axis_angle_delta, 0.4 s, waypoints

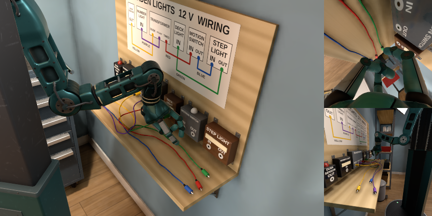R 183 -396 86, -16 -62 -77, -19 -75 64, 34, tips 0 29 106, 21 12 152, -21 12 152. Base. Camera -538 -442 690, 82 11 -56, 15 -99 3

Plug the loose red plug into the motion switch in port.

position: -8.5 -6.8 -3.2; rotation: -0.01 0.01 -1.00 26.6; gripper: 3.4; thumb: 0.0 0.0 0.0; index: 0.0 0.0 0.0; middle: 0.0 0.0 0.0
base: 0.0 0.0 0.0
